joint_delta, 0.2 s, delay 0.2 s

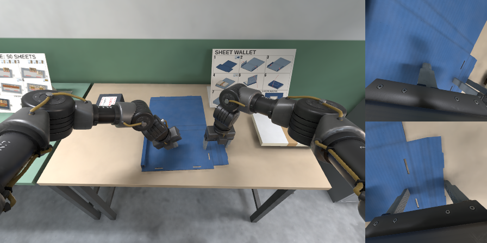R joints 71 15 -91 62 -73 -12 -50, 587 -149 835, 3 5 -100, 10 -99 -5, 88. L joints 76 14 -110 78 -38 -15 -15, 593 33 836, 28 -33 -90, 20 -90 39, 0. Torso joints 815. Base. Head 0 48. Camera 127 -1 1510, 67 0 -74, 0 -100 0

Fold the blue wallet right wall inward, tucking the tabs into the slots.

R467588526719599323610497 L491494498484509506492500 B500500500
